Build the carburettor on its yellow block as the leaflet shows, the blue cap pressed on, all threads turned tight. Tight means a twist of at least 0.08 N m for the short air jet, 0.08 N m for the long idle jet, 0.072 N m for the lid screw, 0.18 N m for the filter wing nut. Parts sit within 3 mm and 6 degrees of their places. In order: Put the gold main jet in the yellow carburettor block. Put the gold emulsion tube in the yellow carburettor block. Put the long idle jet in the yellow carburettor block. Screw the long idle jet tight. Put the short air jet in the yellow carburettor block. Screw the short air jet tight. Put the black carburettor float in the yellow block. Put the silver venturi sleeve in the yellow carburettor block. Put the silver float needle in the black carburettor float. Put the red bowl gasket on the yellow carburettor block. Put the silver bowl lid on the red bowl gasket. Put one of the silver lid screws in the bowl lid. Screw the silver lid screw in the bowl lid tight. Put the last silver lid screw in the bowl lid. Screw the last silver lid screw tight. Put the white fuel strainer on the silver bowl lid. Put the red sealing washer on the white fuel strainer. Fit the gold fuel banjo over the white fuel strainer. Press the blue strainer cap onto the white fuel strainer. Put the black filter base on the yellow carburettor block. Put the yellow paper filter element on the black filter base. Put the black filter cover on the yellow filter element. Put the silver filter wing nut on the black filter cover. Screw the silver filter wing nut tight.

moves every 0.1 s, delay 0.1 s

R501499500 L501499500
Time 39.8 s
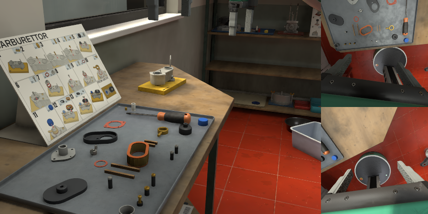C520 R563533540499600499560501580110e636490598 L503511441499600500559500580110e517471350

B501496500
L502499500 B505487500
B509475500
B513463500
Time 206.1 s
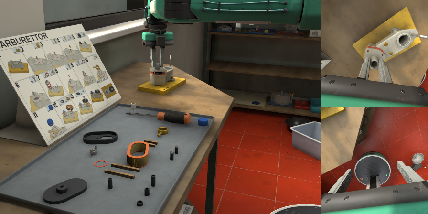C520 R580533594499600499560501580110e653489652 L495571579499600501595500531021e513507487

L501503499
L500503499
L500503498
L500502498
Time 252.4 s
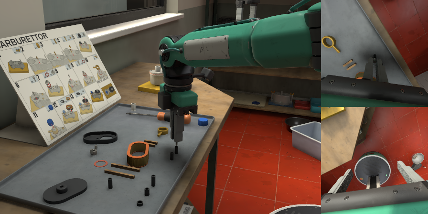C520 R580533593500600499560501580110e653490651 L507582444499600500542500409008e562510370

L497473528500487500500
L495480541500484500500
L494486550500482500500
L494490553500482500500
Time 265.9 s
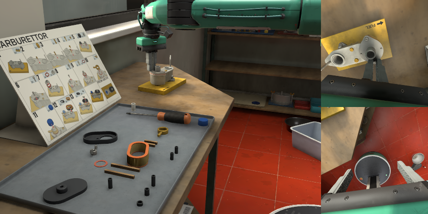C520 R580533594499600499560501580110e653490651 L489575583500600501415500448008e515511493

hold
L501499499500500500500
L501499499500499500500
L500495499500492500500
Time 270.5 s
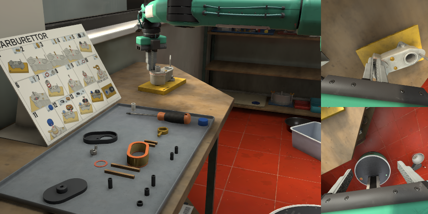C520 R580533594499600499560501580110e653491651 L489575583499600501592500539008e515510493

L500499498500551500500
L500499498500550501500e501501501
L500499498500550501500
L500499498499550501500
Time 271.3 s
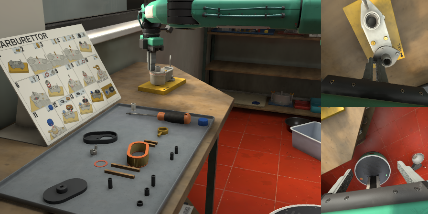C520 R580533594499600499560501580110e653490651 L489575583500600501542501409008e515510493

L500499498500550501500e501500502
L500499498500550500500
L500499498499550501500
L500499498500550501500
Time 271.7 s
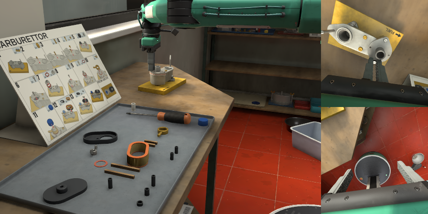C520 R580533594500600499560501580110e653490651 L489575583500600501458501409008e515511492

L500499499500547500500e501501505
L500499499500533500500
L500499499500517501510
L500499499500506501505
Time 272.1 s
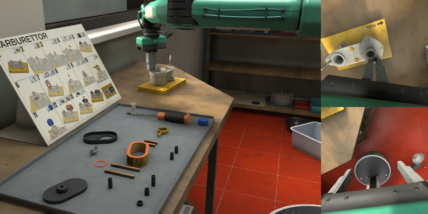C520 R580533594499600499560501580110e653491651 L489575583500600501415500448010e515511492

L501499499500500500500
L501496499500492500500
L500493500500483500500
L500494500500468500500
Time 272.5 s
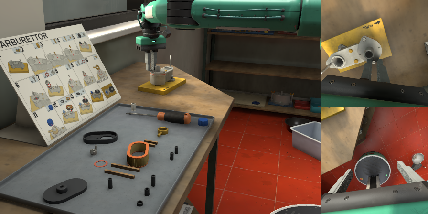C520 R580533594499600499560501580110e653491651 L488574582499600501416500446013e515511492

L500498500500455500500e502498506
L499500500500449500500
L499499500501447500500
L501499499501448500500e501501502
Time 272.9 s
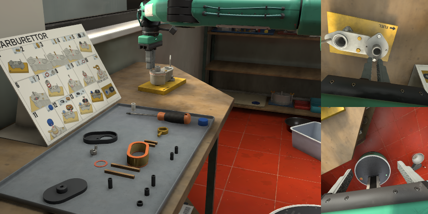C520 R580533594499600499560501580110e653491651 L488573583499600501472501404013e516510493

L501499499500448500500
L501499499500448500500
L501500499500448500500e501500504
L500498499500447500500
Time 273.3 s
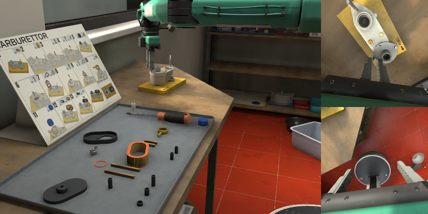C520 R580533594500600499560501580110e653490651 L488573583499600501549501413013e516509493

L501498499500448500500
L501498499501448500500e501499502
L501500499501448500500
L500499499500448499500
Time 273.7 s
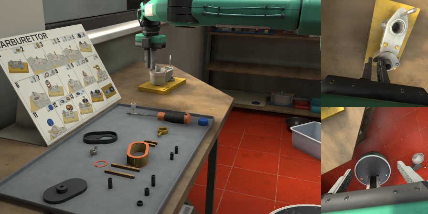C520 R580533594499600499560501580110e653490651 L488573583499600501597501475013e516509493

L501500499500448499500e501500505
L501499499500447500500
L501498499500448500500
L502499499501448500500e500500503
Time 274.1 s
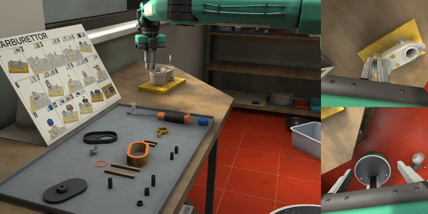C520 R580533594499600499560501580110e653490651 L488573583499600501585500552013e516509493

L502499498501448500500
L502499498500448500500
L502500498500450500500e501501503
L502502499500462500500
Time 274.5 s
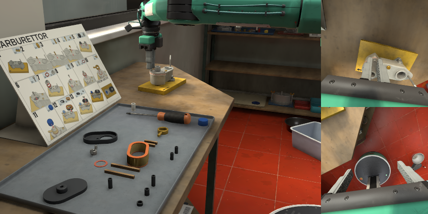C520 R580533594499600499560501580110e653490651 L488573583499600501523500597013e516508493

L501503499501476500500
L501503499501488500500
L501500499500495500500
hold
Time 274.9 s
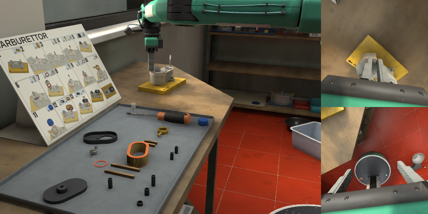C520 R580533594500600499560501580110e653490651 L488575583499600501490499600013e515509493

hold
L501499499500500500487
hold
hold
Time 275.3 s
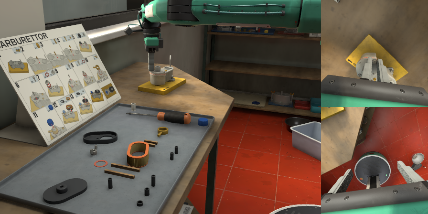C520 R580533594499600499560501580110e653490651 L489575583499600501490499599008e516509493

hold
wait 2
L501499498500521500500e501500503
L501499498500543500500
L501499498500550500500
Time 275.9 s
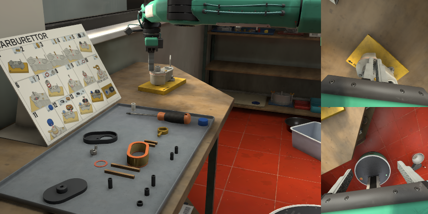C520 R580533594499600499560501580110e653490651 L489575583499600501502499600008e515508493

Re499501499 L501499498500550500500e501502504
L501499498499551500500
L501499498499551500500
L500499498499551500500e502502504
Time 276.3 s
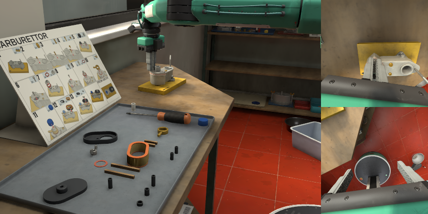C520 R580533594499600499560501580110e653490651 L489575583500600501577500563008e515510493

L500499498500551501500
L500499498500550501500
L500499498499550501500e501500504
L500499498499550501500
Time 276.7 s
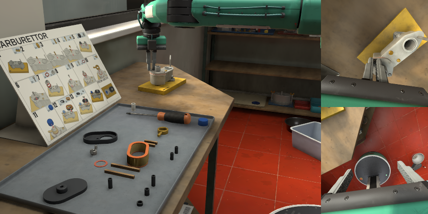C520 R580533594499600499560501580110e653490651 L489575583500600501600501492008e515510493

L500499498499551500500
L500499498500550500500e501501504
L500499498500550500500
L500499498500550501500
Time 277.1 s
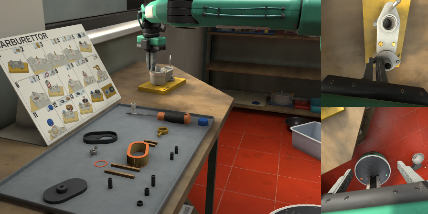C520 R580533594499600499560501580110e653490651 L489575583500600501573501431008e515510493

L500499498500550501500
L500499498500550501500e501502502
L500499498500550501500
L500499498499550500500
